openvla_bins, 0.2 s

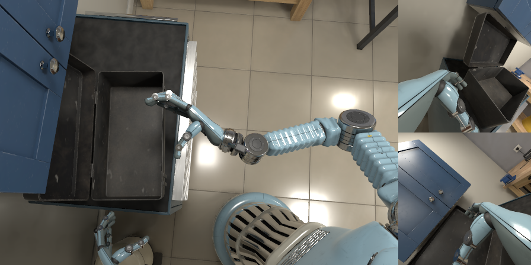R -96 -9 861, -87 48 -10, -49 -86 14, 108, tips 16 9 119, 25 170 118, 7 170 118, -11 171 113, -28 166 93. L -207 278 960, 55 -60 58, 84 39 -39, 108, tips 16 -23 126, 26 -155 128, 7 -155 127, -11 -156 122, -28 -156 103. Camera 1111, 0 -20 -98

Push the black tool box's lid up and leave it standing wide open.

127 129 128 128 128 128 255 128 128 128 128 128 128 128 128 128 128 128 128 128 128 128 131 159 113 128 128 128 255 128 128 128 127 128 127 128 128 128 128 128 128 128 128 128
